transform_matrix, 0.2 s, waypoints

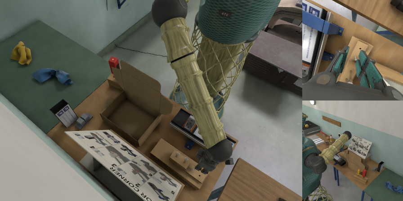R 805 213 129, -1 0 -100, 100 3 -2, 31. Base. Camera 1102 125 988, -46 -27 -84, -51 86 0
matrix: -0.028 0.999 -0.015 0.805 1.000 0.028 -0.004 0.213 -0.004 -0.015 -1.000 0.129; gripper: 0.031
base: 0.000 0.000 0.000

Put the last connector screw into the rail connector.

matrix: 0.077 0.997 -0.007 0.824 0.997 -0.077 -0.004 0.209 -0.004 -0.007 -1.000 0.114
